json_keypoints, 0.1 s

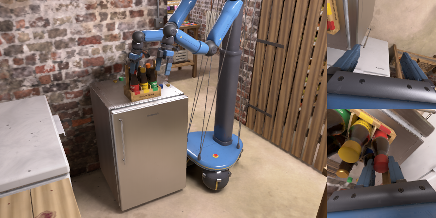R 673 -51 1047, 12 -16 -98, 82 58 1, 33. L 620 215 1110, 23 0 -97, 0 100 0, 94. Base. Camera 1426 1537 1626, -47 -77 -44, -85 53 -1
{"right": {"points": [658.1, -32.0, 1164.6, 651.1, -66.7, 1046.9, 694.2, -36.1, 1047.2]}, "left": {"points": [593.0, 215.2, 1227.3, 620.4, 272.0, 1110.3, 620.0, 158.0, 1110.5]}, "base": [0.0, 0.0, 0.000]}

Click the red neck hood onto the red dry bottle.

{"right": {"points": [658.1, -32.0, 1164.4, 644.9, -71.0, 1046.7, 700.3, -31.7, 1047.0]}, "left": {"points": [593.3, 215.1, 1226.8, 620.7, 271.8, 1109.9, 620.3, 157.8, 1110.0]}, "base": [-0.1, 0.0, 0.000]}
